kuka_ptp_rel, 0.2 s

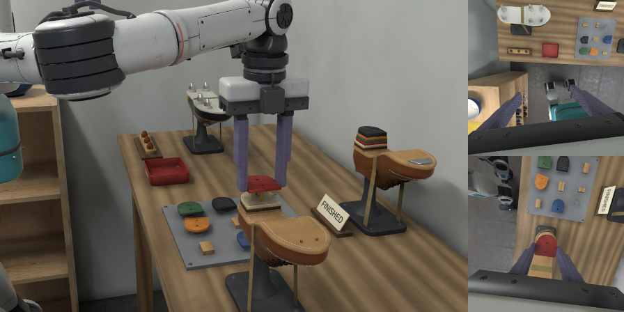R joints 114 71 -108 93 -82 94 -59, 450 -440 196, 1 0 -100, 98 -18 1, 54. L joints 153 35 -111 99 141 -101 59, 336 161 430, 0 0 -100, 0 -100 0, 128. Torso joints 348. Camera 29 -1131 531, 44 83 -34, 88 -47 2

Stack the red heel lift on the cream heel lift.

R: PTP_REL {A1 -0.60, A2 0.15, A3 -0.14, A4 0.22, A5 -0.26, A6 -0.70, A7 0.04}
R: GRIP(45.5)
